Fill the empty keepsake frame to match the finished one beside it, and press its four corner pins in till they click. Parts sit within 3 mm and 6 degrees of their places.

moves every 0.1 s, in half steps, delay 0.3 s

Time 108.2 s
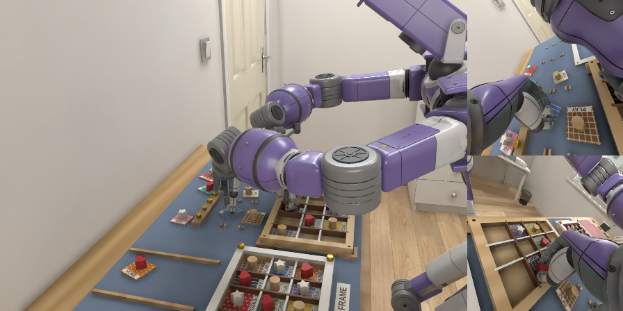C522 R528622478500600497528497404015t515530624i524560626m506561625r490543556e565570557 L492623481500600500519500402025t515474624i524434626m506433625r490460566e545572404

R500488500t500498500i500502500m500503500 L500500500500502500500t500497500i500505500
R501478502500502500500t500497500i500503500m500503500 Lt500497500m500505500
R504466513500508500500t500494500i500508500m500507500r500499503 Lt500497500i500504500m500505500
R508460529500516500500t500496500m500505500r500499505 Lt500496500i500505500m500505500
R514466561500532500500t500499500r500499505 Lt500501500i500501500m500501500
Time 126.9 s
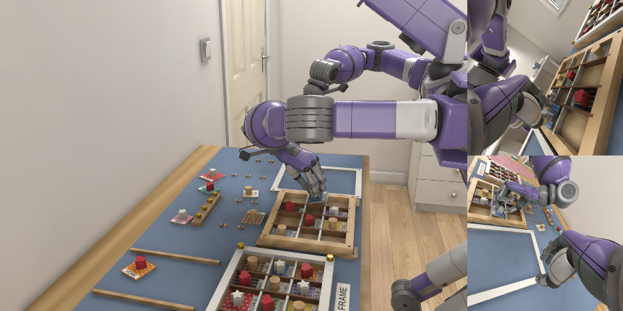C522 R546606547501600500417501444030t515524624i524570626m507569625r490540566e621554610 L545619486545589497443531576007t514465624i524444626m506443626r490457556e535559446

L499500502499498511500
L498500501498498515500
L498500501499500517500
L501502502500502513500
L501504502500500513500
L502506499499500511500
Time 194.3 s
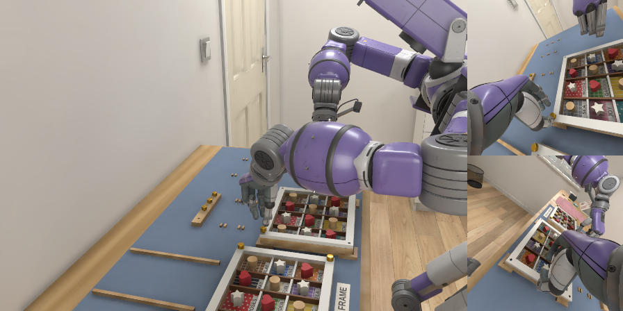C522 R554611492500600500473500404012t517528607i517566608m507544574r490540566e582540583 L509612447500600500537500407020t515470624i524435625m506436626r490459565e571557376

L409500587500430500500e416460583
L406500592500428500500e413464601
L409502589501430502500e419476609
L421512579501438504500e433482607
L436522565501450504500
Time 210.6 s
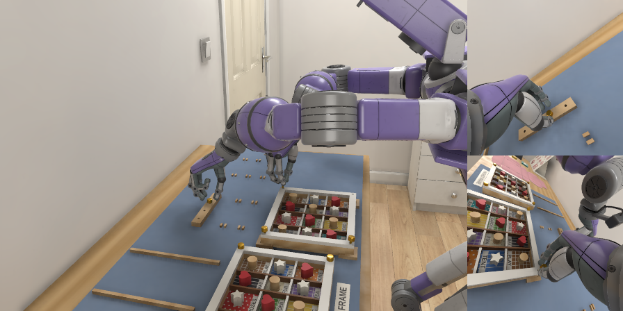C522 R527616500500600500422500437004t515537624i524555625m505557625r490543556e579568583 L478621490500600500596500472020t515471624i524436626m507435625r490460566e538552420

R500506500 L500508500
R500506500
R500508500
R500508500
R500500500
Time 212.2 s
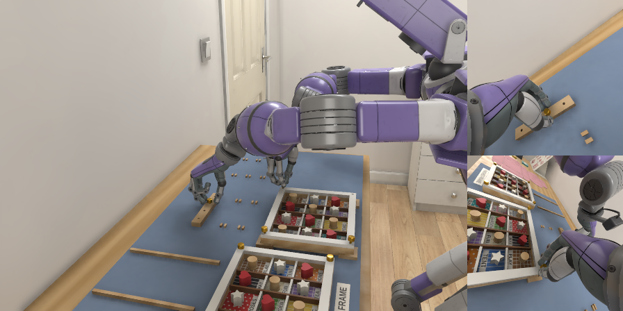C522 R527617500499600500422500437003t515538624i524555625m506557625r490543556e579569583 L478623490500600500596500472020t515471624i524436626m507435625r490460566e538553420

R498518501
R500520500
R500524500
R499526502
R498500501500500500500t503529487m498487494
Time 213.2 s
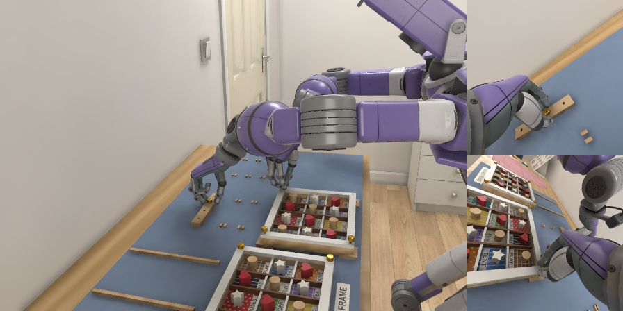C522 R527619500499600500422499437002t515538624i524554625m505556625r490543556e579571583 L478624490500600500596500472020t515471624i524436626m507435625r490460566e538553420

R500500500
hold
hold
hold
R500500500
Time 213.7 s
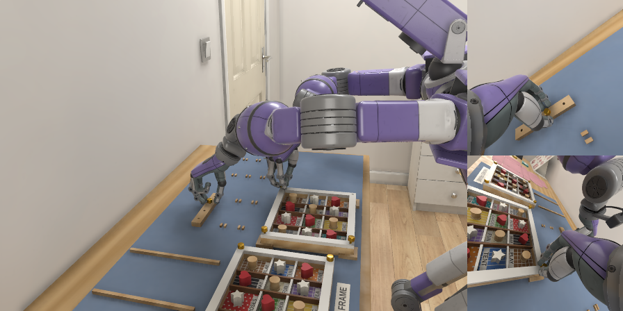C522 R528619500499600500422499437001t515539624i524554625m504557625r490543556e579571584 L478623490500600500596500472020t515471624i524436626m507435625r490460566e538553420

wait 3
Li500501500
R498502501t503522490i497491496m501489494r500499501 Lt500496500i500506500m500505500
R498504501501498498500t502509496i499499498m501496497r500498504 L498498501
Rt500494500i499508500m501504500r500499505 Lt500496500i500506500m500505500
R498502501502500499500t500490500i500509500m501506500r500498507 Lt500496500i500506500m500505500
R498500501500502500500t500489501i499509501m501506501r500499507 Lt500496500i500506500m500505500
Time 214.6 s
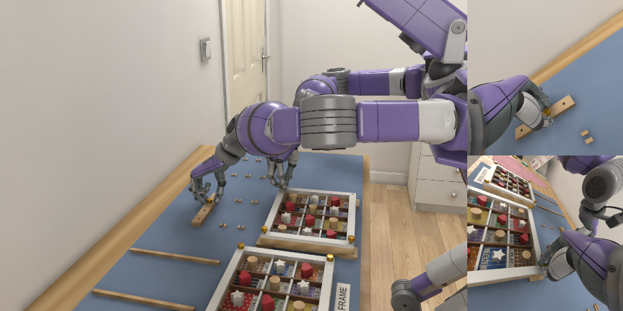C522 R528619500499600500422499437002t515539624i524554625m505558625r490543557e579571583 L478623490500600500596500472015t515469624i524439626m507438625r490460566e538553420

R500496500t500493501 Lt500501500i499503500m500505500
R500490500t500498500i500502500m501501500r500500502 Lt500497499i499503499m499501499
R500482500i500499500 Lt501490497i499505498m499502498r500500498
R500474500t500501500i500499500 L500498500t502484495i499507497m499504497r500500497
R499470498 L500490500t502485495i498507497m500506497
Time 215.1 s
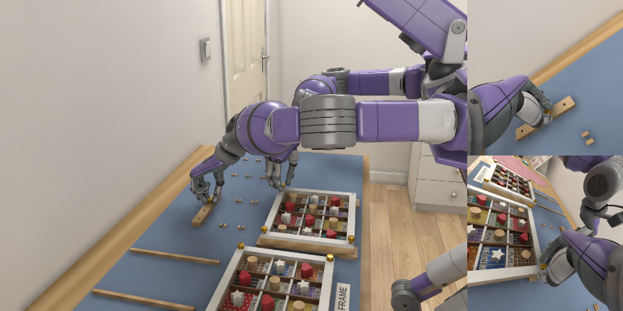C522 R527619500500600501422500437022t515528624i523565625m506565626r490541566e579570583 L478623490500600500596500472008t515467625i524445626m507444626r490460566e538553420

R500478500 L500482500i498508497r500500497
R501486502 L500478500r500500497
R505492511 L500474500
R509492524500502500500 L502468501500502500500r500499497
R519492551 L515458500500508500500
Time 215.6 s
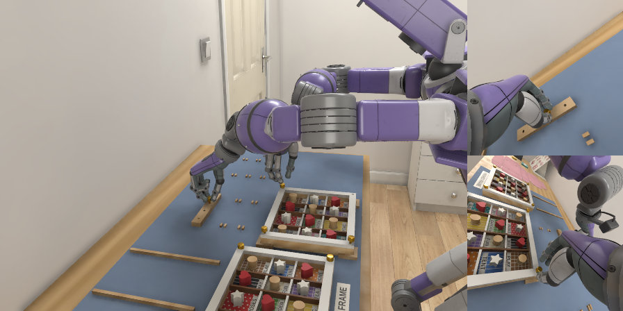C522 R527613500500600501422500437020t515529624i524564625m507564625r490541566e579567583 L478621490500600500596500472004t515464624i525445626m506444625r490460562e538552420

R530490575500504500500 L531450499500518500500
R538488595500506500500e575488570 L560458499500536500500i497508497r500499497e520476455
R542484609499508498500e593484575 L587474498500554500500e530484439
R545484612499506498500e601486568 L612490497500570500500e534496432
R546484614501506498500e608490562 L628498496499580498500
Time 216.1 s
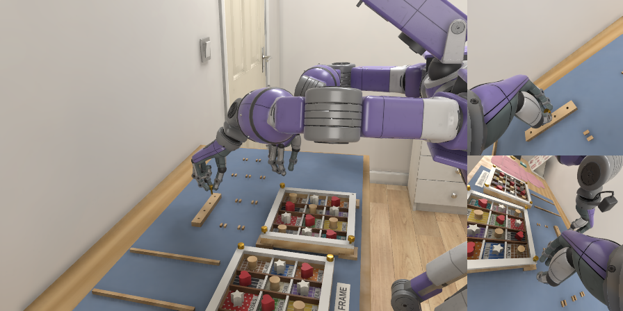C522 R532611512500600501421500439020t515529624i524564625m507564625r490541566e590566595 L482611490499600500593501463004t515464624i525446626m506444625r490459559e541547414

R540486603501506498500e599490548 L634500496499584498500
R535488590 L639500497501586498500
R525492564499504498500 L639502497501586498500
R516494539 L636500496501586498500
R506498519 L636500496499586498500e513512480
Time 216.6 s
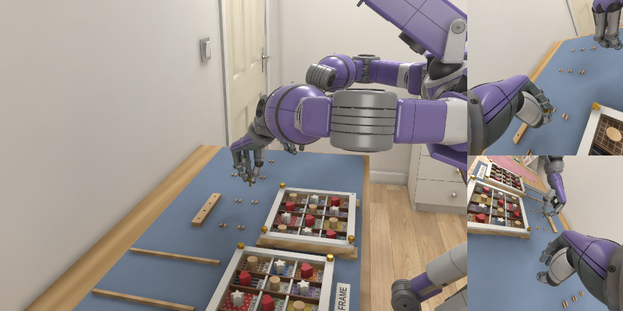C522 R543607540500600500417500444020t515529624i524564625m507564625r490541566e615564609 L512609489499600500552500415004t515464624i524445626m506444625r490458556e550548398

R502500508502500499500 L636502496499586498500e504508493
R500500500 L637502498499586498500e493510506
L630504497499582498500e486510515
L616510497499572498500e480510523
L591520498499556498500e478510525
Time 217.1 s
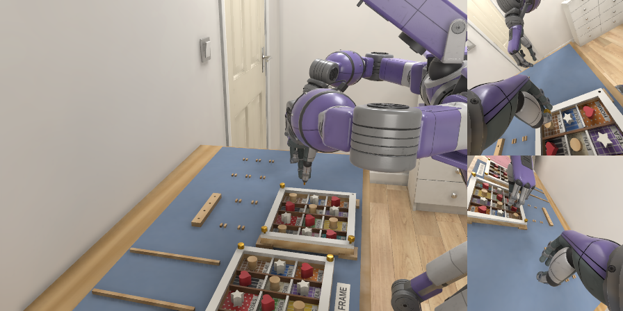C522 R546606547501600500417501444020t515529624i524564625m507564625r490541566e621563610 L546609488499600501481500402004t515464624i524445626m506444625r490458556e553551393

L558526500499536498500e481508522
L531526499499520498500
L513516500499508498500
hold
hold
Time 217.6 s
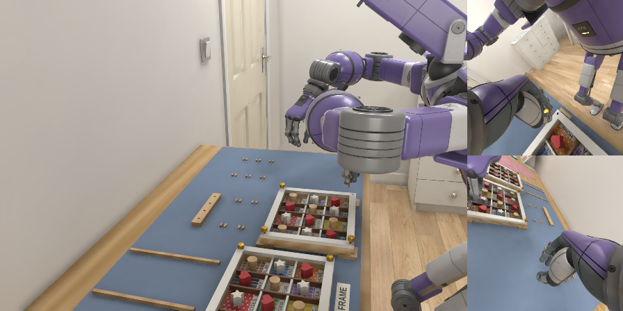C522 R546606547501600501417501445020t515529624i524564625m507564625r490541566e620563610 L570613488500600501436500423004t515464624i524445626m506444625r490458556e548553398

hold
L500502500
L499508498
L501512498
L499510498
L500506500
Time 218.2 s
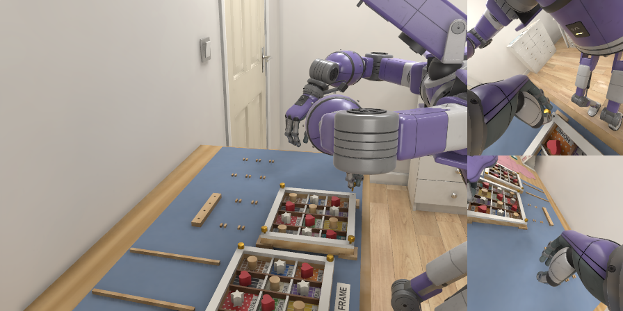C522 R546606547501600501417501444020t515529624i524564625m507564625r490541566e620563610 L571615488500600500435501424004t515464624i524445626m506444625r490458556e548554399

L500504500
hold
L500504500
L500504500
L500506500
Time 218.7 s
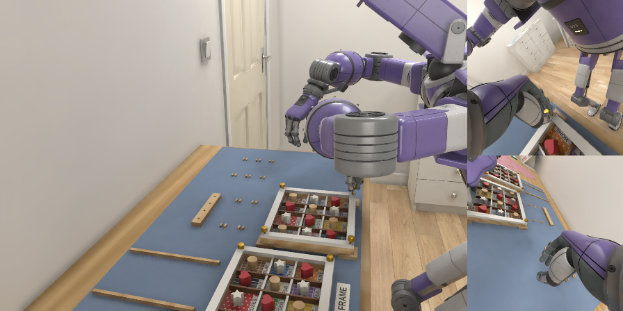C522 R546606547501600501417501444020t515529624i524564625m507564625r490541566e620563610 L571616488500600500435501424004t515464624i524445626m506444625r490458556e548555399

L500504500
L500506500
L500508500
L500500500
hold
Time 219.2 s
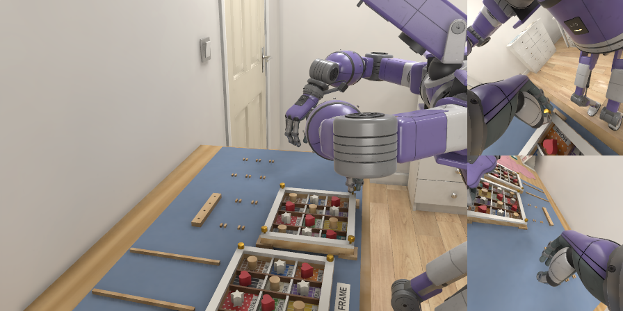C522 R546606547501600501417501444020t515529624i524564625m507564625r490541566e620563610 L571617488500600501435501424004t515464624i524445626m506444625r490458556e548555399

hold
hold
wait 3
L500502500500502500500t503479492i497513494m499509496r500499500
L500506500t504475489i496516493m499512495
L500510500t504474489
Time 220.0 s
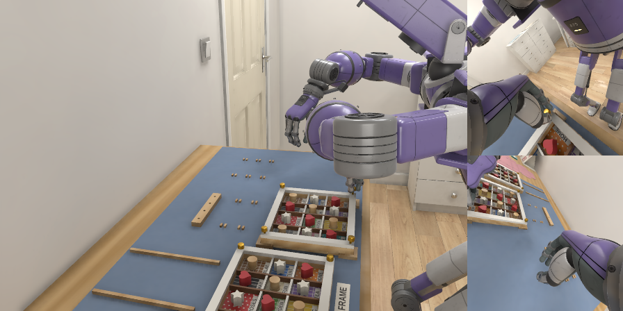C522 R546606547501600501417501444020t515529624i524564625m507564625r490541566e620563610 L571617488500600500435501424004t515464624i524445626m506444625r490458556e548556399

L499514498
L498516499
L498514501
L498516501
L498520501
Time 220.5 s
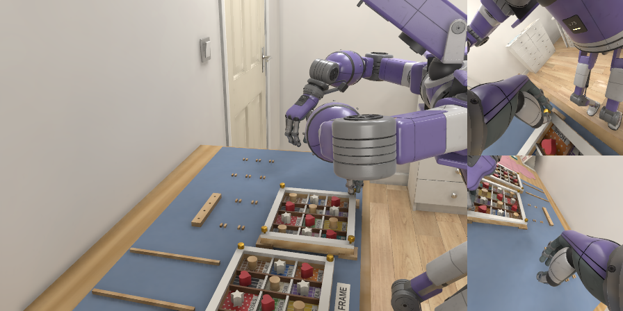C522 R546606547501600501417501444020t515529624i524564625m507564625r490541566e620563610 L571619487500600501434501425003t514463624i523445626m506444625r490457556e548557399

L498522499
L498500501i497515494m500512494
hold
hold
L500502500
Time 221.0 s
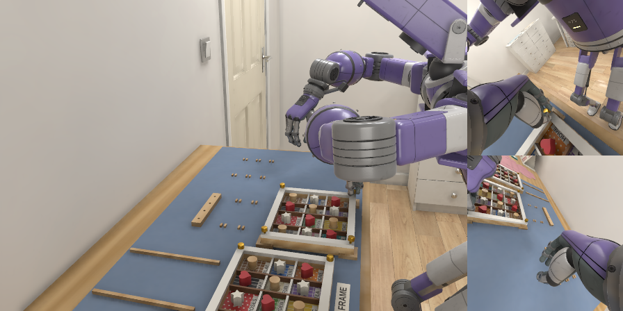C522 R546606547501600501417501444020t515529624i524564625m507564625r490541566e620563610 L571619487500600500434500425003t514463624i523445626m506444625r490457556e548557399

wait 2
Ri500501500
Rt500494501i500508502m499495497
Rt499480503i497523503m498483482
Rt500467500i495533500m499480465
Rt500466497i495531496m501486457
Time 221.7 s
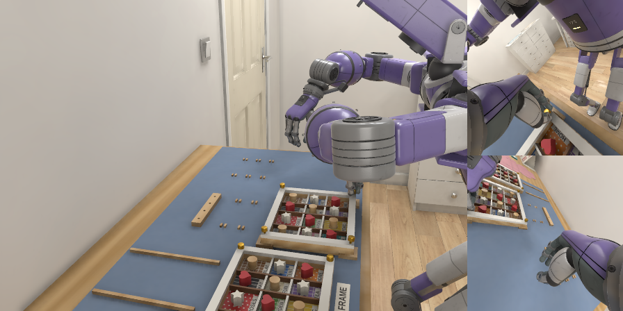C522 R546606547501600501417501444022t515528625i524567626m507563625r490541566e620563610 L571619488500600501434501425004t515464624i524446626m508444625r490457556e547557399

Ri494518495m501498471
Rm501500486
Rm500500495
hold
hold
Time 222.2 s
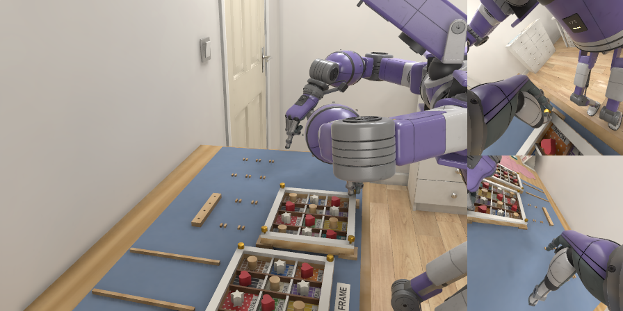C522 R546606547501600501417501444071t515489623i516605624m506544577r490541566e620563610 L571619488500600501434501425004t515464624i524446626m508444625r490457556e547557399

L500500500
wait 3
Rt501502501i500493502 Lt503478491i498511495m498510495
Rt501504501i500488502 L499502498t501491497i499504498m499504498
Rt500504501 Lt500501500i500499500m500499500
Rt500506501i500493501 L500500500i499499500
Ri500494498 Lt500502500i499498500m501498500
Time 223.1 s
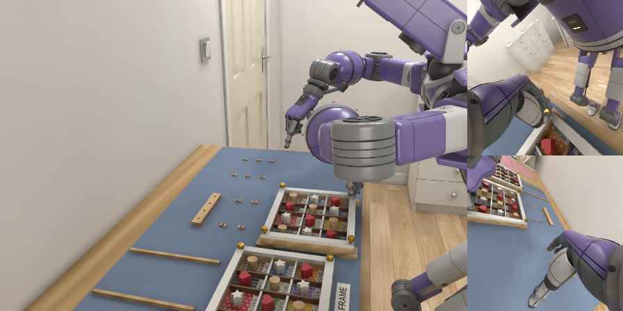C522 R546606547501600501417501444067t515490624i515598625m506543574r490541566e620563610 L571619488500600501434501425004t515464624i525445626m507444625r490457556e548557399

Rt500504500i500495497 L500498500t500502500i499498500m501498500
Ri500495493 L500490500t500505500i500494500m501495500r500500501
Rt500502499i500496492 L500482500t500506500i500491499m500492500r500502505
Rt500504500i500496493 L500474500t500503500i500493499m499494500r500501505
Rt500505500i500496492 L500472500i500497500m498498500r500501505
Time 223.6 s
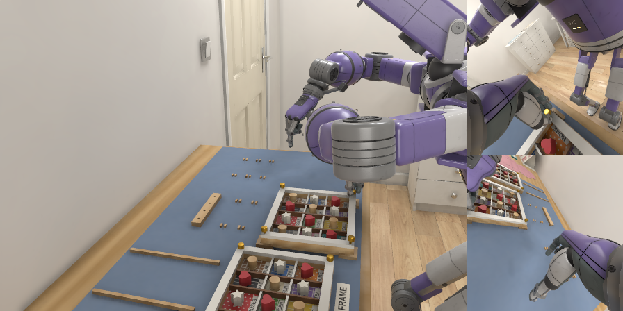C522 R546606547501600501417501444053t515497625i515587622m506543574r490541566e620563610 L571618488500600500434501425012t515468624i524441626m508440625r490457556e548557399

Rt500505500i500496493 L500478500r500501505
Rt500504498i501496494 L498486499i500501500
Rt500506494i501495496 L488492495500498500500r500501503
R499500498t500506491i501495498 L474494489500496500500
R494502487500506500500t499505492 L448492480500492500500
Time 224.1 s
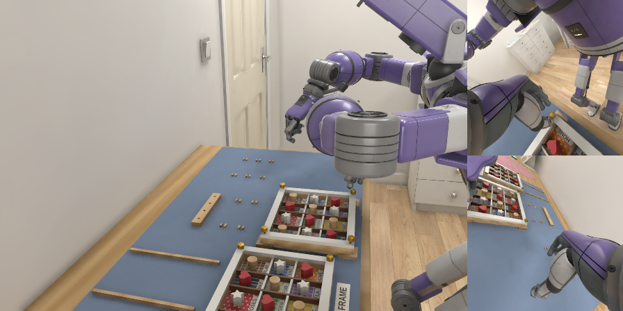C522 R546606547501600501417501444043t515503624i516579609m506543574r490541566e620563610 L571613487500600500434500425021t515471624i524435625m506435625r490459564e548555398

R488504472500516500500t499504492i500495500 L425490470500488500500
R478508446500530500500t500504492i500495500 L402488458498484501500e524500468
R468512420500542500500t501505493i500495500 L390486453498484501500e520496475
R459516395500554500500t501505495i500495500 L382484451498482501500e514496483
R452516385502562501500t501505498i501495501 L386486452500482500500e508500491
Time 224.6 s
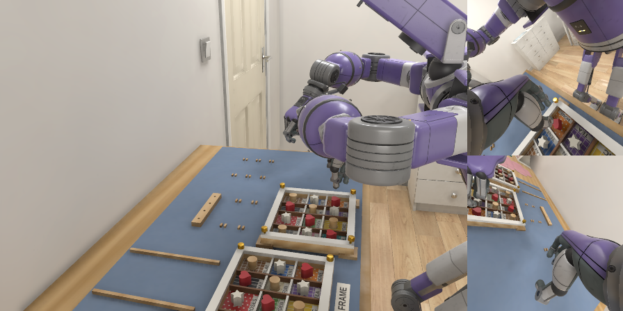C522 R544607542501600501411501454030t515512611i517572607m506543574r490541566e614564609 L556610481500600500440500420020t515471624i524436625m506435625r490460566e553556392

R450516379501566502500t501504499i501495500 L396488458500484500500
R453516382501564502500t501505500i501495500 L410490462498486501500
R460516397501556502500t500505500i500495500 L434492473498490501500
R468516418501546502500t500504500i500495500e428508388 L460494485499492502500
R480518447500530500500t501505500i501495500e457504425 L481498493
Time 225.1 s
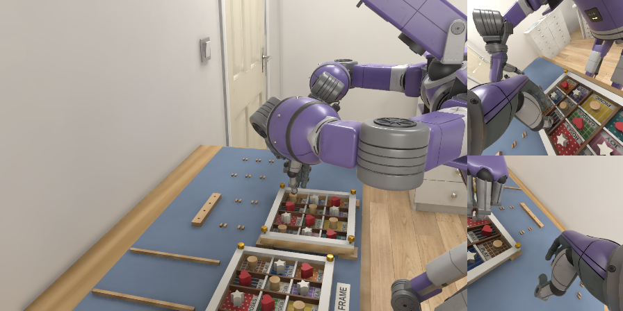C522 R532611513501600501400501504019t517520606i518564608m506543574r490541566e580566584 L528607470501600500453500412020t515471624i524436625m506435625r490460566e555556390

R490516474500514500500t501505500i501495500
R497512490500506500500t501505500i501495500
Rt500505500i500495500
Rt500505500i500495500
Rt500505500i500496500
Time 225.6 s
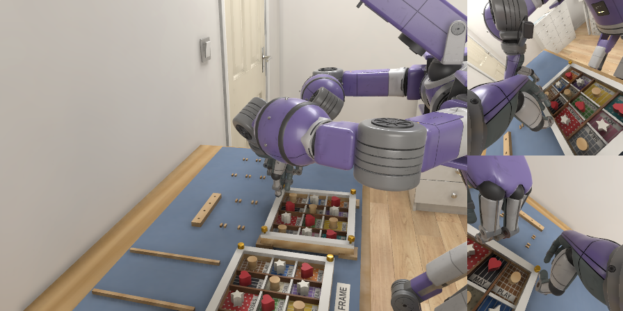C522 R527614501501600501404501528008t517528607i519557608m506543574r490541566e569567567 L523606468500600500456500410020t515471624i524436625m506435625r490460566e554556391

Rt500505499
Rt500505499i500498499
R500504500t500504499
R501508502t500504500
R501512502t500504501
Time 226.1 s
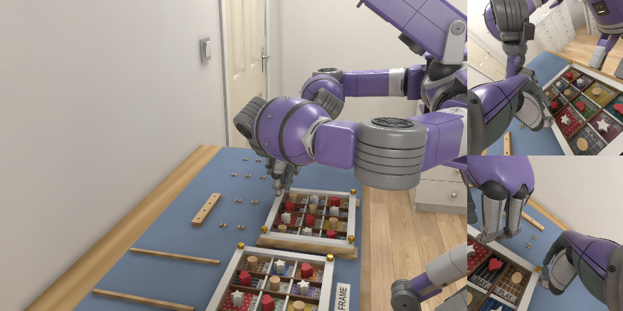C522 R527615501501600501404501528000t517535606i519552608m506543574r490541566e569568567 L523606468500600499456499410020t515471624i524436625m506435625r490460566e554556390

R500512500499500502500t500504500
R500512500t500505500
R500510500t500501499i500498499r500500499
R500510500t501502498i501496498m500500498r500500497
R500512500m500500497
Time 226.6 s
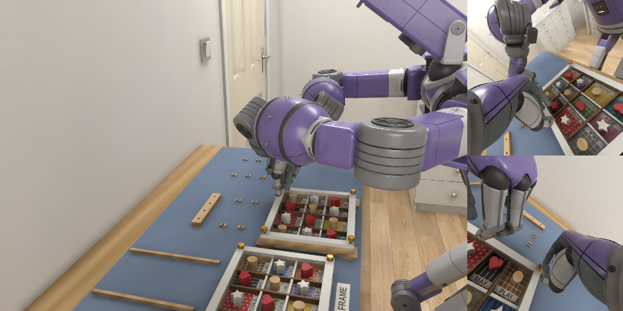C522 R527617501500600500404500528000t517540607i519552608m506543574r490541566e569569567 L523606468500600499456499410020t515471624i524436625m506435625r490460566e554556390

R500512500m500500497r500500497
R501510502t500502499m500500497r500500497
R500510500r500501498
R500512500i500498499m500501498
R500514500
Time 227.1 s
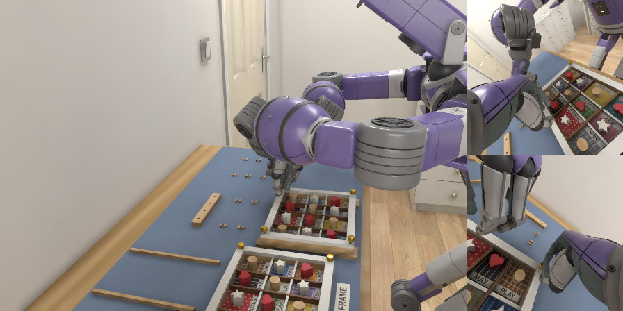C522 R527620501500600500404500528000t518540606i520551608m506543570r490541562e569571568 L523606468500600499456499410020t515471624i524436625m506435625r490460566e554556390

R500518500t501505498i501495498 L500500500
R500522500t501508497i501493496m500500498r500500498
R502524499m500500497r500500497
R502528499
R502530499m500500497r500501497
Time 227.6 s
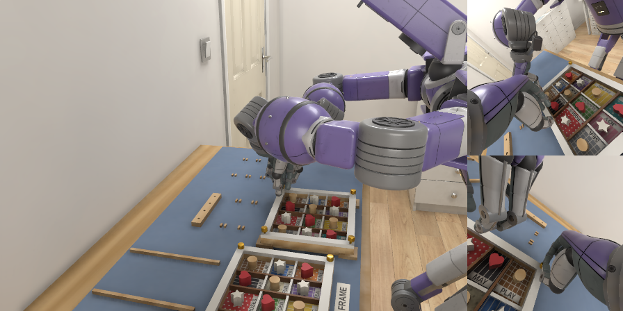C522 R527621501499600500404499528000t517540605i521551606m506544568r490542561e569572568 L523606468500600499456499410020t515471624i524436625m506435625r490460566e554556390

R502534499i498494498
R502538499m500501498
R498502501499500498500r500501499
R500496500m500501499
R498498499i497495498
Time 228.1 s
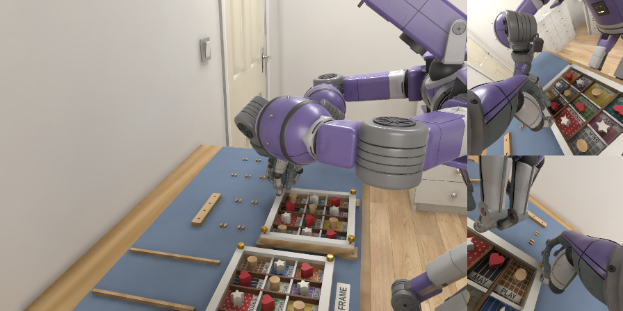C522 R527622501498600499404499528000t517540603i523549605m506544564r490542556e570573568 L523606468500600499456499410020t515471624i524436625m506435625r490460566e554556390

hold
Ri498494496
hold
R502498499
R502490499501498498500t501502499i498498498m500500498r499501498
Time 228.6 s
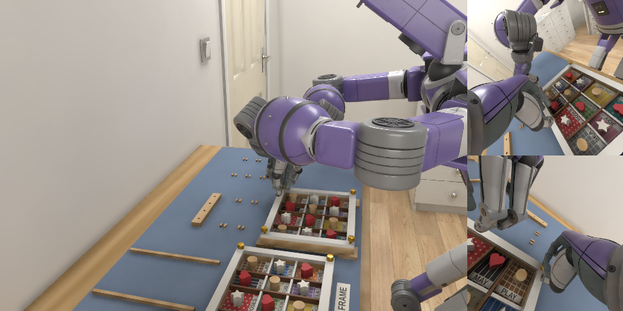C522 R527622501499600499404499528000t516541605i520550608m506545563r490543556e570573568 L523606467500600499456499410020t515471624i524436625m506435625r490460566e554556390

R504480499t501501499i498499499m500499501r500500501
R508476498500490500500t501500499i499499499m500499503r500499503
R517478495500478500500m500499504r500498504
R535486490500458500500i500499499m500500503
R550496485500440500500i500499499m500500502r500499502e524490545
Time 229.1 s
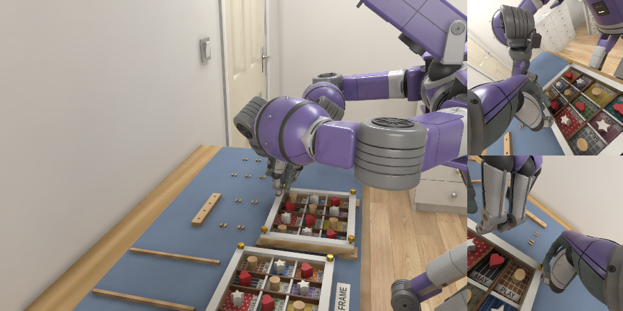C522 R528619500500600500403500526000t517540605i520551608m506544564r490543557e570571568 L523606468500600499456499410020t515471624i524436625m506435625r490460566e554556390

R563500481500422500500m500500502e533492555
R570500482499414498500e535490556
R575500480499410498500e537494554
R577500478499408498500e534496546
R575498478499410498500e527488534
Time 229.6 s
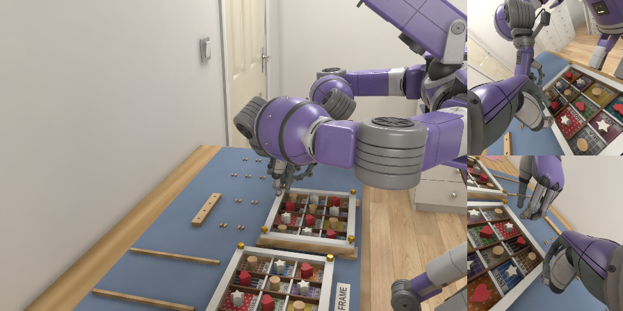C522 R540617497500600500404500472000t517540605i520551607m506544568r490541560e576569579 L523606468500600500456499410020t515471624i524436625m506435625r490460566e554556390

R575502478499408498500
R573502479499410498500
R569498478499414498500
R560500483499426498500
R548504486499440498500
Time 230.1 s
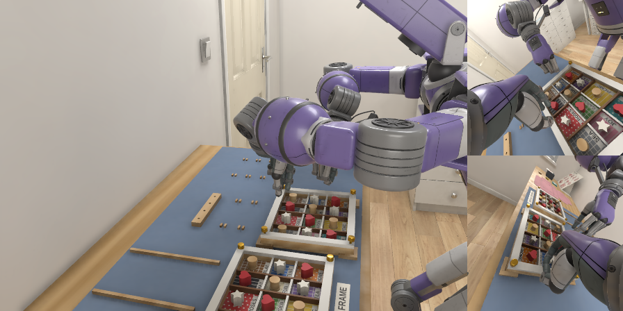C522 R560617491500600501454501411000t517540605i520551607m506544568r490541560e582567587 L523606468500600499456499410020t515471624i524436625m506435625r490460566e554556390

R531510491499462498500
R517510493499480498500
R506508498
hold
hold
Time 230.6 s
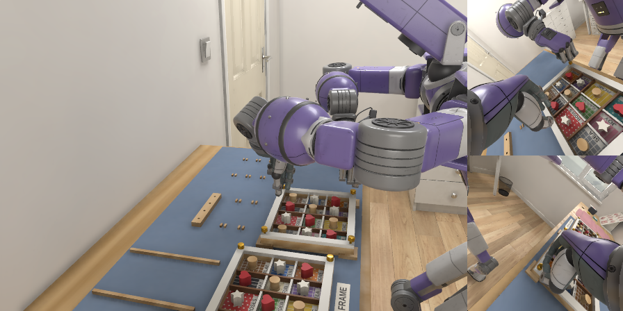C522 R570618488500600501497501400000t517540605i520551607m506544568r490541560e580568585 L523606468500600499456499410020t515471624i524436625m506435625r490460566e554556390

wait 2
R497502497498500501500
R496506495t501502500
R497510497
R500510500
R500510500e500498500
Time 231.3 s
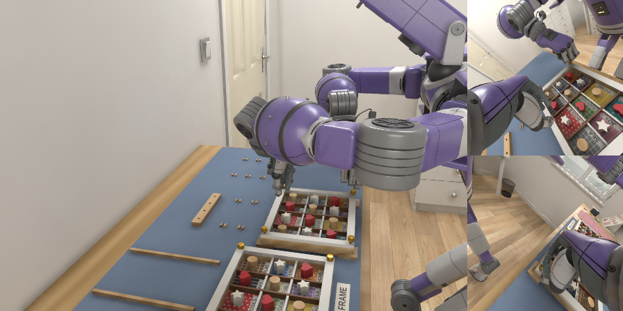C522 R570619488500600500498500400000t517540605i520551607m506544568r490541560e580569585 L523606468500600499456499410020t515471624i524436625m506435625r490460566e554556390

R500512500
R500512500
R500514500
R501518502t501504498i501496498
R501520502t501507497i501493497m500500498r500500499
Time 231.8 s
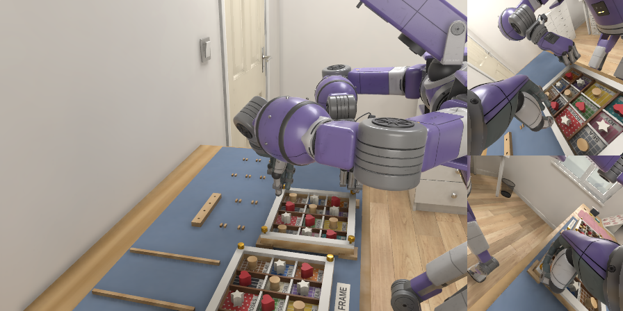C522 R570621487500600500498500400000t517540606i520551607m506544568r490541560e580569585 L523606468500600499456499410020t515471624i524436625m506435625r490460566e554556390

R501520502m500500497r500501498
R502522501t502507498r500501497
R503526503m500500497
R503532503m500501498r500501498
R503536503
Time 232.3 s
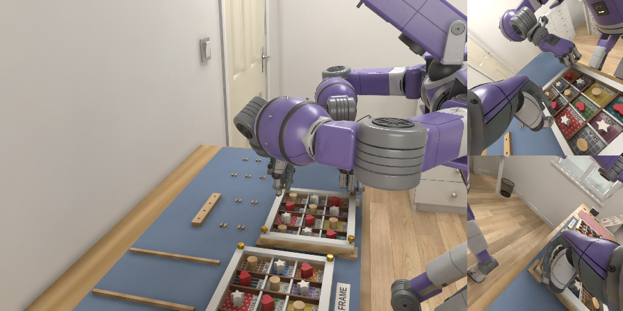C522 R570622487500600499498499400000t517541604i522550605m506544566r490542558e580570585 L523606468500600499456499410020t515471624i524436625m506435625r490460566e554556390

R501500502502500499500
hold
hold
hold
hold
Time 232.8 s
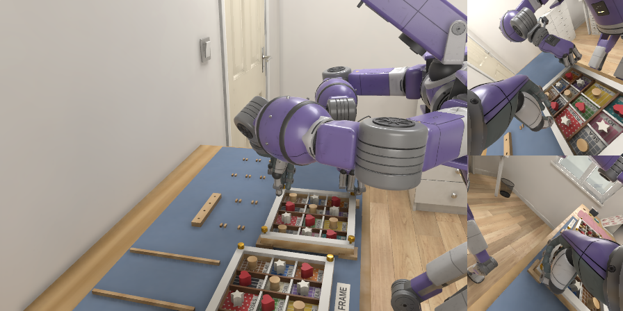C522 R570622487500600500497500400000t517541605i522550606m506545563r490543556e580570585 L523606468500600499456499410020t515471624i524436625m506435625r490460566e554556390

hold
Rm500500499 Lt500501501i500498501m500501500
Lt500510502i499488503m499508494
Lt500524502i497473502m499519477
Lt500534499i495466498m500519461
Lt500531497i493473496m501510460
Li494485496m501503477
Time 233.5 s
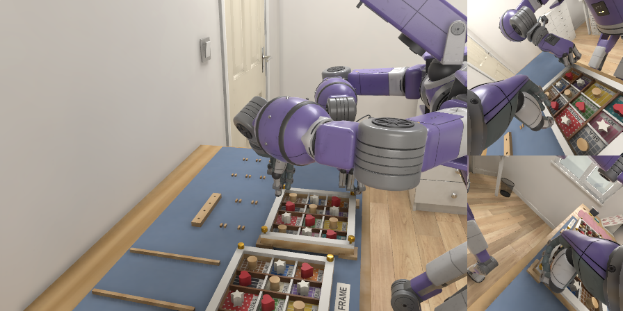C522 R570622487500600499497499400000t517541605i522550606m506545562r490543556e580570585 L523606468500600499456499410027t515477626i523427628m505441621r490460566e554556390

Lm500501491
Lm500500496
Ri499495497
hold
R502504501t501506497 L499502496500498500500t500492502i500509502
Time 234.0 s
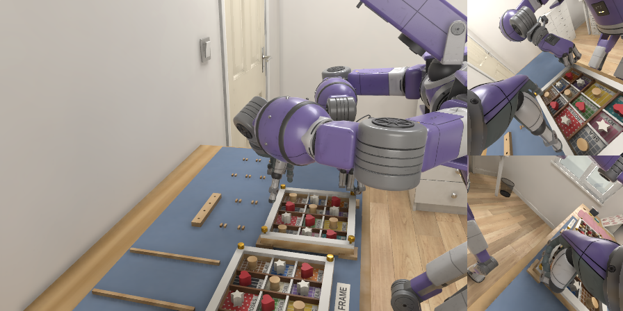C522 R570622487500600499497499400000t517541605i522550606m506545562r490543556e580570585 L523606468500600499456499410071t515512623i515394624m506458577r490460566e554556390

R505504503i497496498 L492504486500492500500t500491502i500510502
Rt502507497i497495498 L482510466500482500500t500492501i500509501
Rt502507497 L467516437500466500500t500496500i500505500
L457524417500454500500t500497500i500504500
L454526413500452500500t500497500i500505499
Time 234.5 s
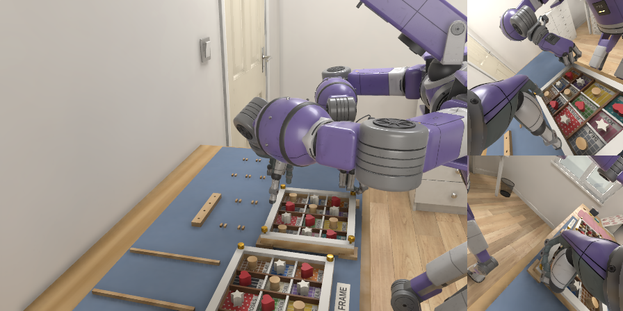C522 R570622487500600499498499400000t516541605i521550606m506545562r490543556e580570585 L522607466500600499459499409060t515505625i515403626m506457575r490460566e556557388

L460526426500458500500t500496500i500505497
L473522452500474500500i500506493
L486518475499486502500t500497499i500504492
Lt500497497i500504492
Lt500496495i500504492
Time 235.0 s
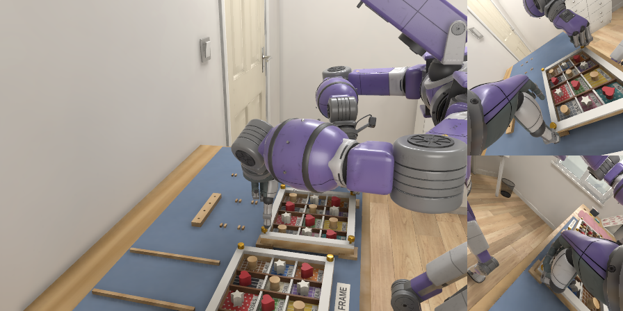C522 R571622487500600499498499400000t515541605i520550607m506545562r490543556e580570585 L512613447500600500494500400049t515499625i515412623m506457575r490460566e566560379

L498500501t500495493i500505493
Lt500496493i501504494
Lt500495492i501504497
Lt500495492i501504498
Lt500495493i500504500
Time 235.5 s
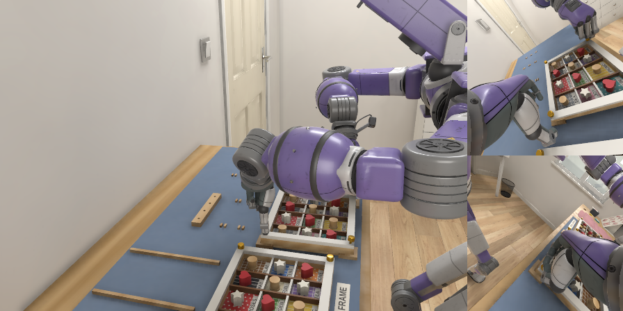C522 R571622487500600499498499400000t515541605i520550607m506545562r490543556e580570585 L511614445499600499498499400038t515492618i515421610m506457575r490460566e567561379

Lt501496495i501505500
Lt501496497i500505500
Lt501495498i501505500
Li500505500
Lt501495500i501505500
